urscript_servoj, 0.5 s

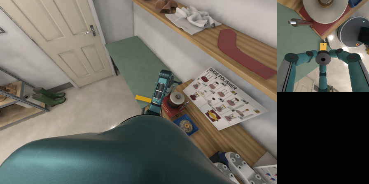R joints 5 25 100 -15 -87 -161, 551 -69 280, 1 0 -100, -88 48 0, 31, tips 0 -24 152, 22 12 152, -20 11 152. Torso joints 830. Camera 95 19 929, 49 14 -86, 27 -96 0
servoj([0.0891, 0.4320, 1.7513, -0.2559, -1.5241, -2.8040])
rq_move(201)
set_thumb([0.000, -0.024, 0.152])
set_index([0.022, 0.012, 0.152])
set_middle([-0.020, 0.011, 0.152])
set_torso([0.830])

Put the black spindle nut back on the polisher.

servoj([0.3456, 0.5045, 1.6827, -0.1503, -1.5010, -2.9527])
rq_move(227)
set_thumb([0.000, -0.015, 0.149])
set_index([0.009, 0.007, 0.146])
set_middle([-0.007, 0.005, 0.146])
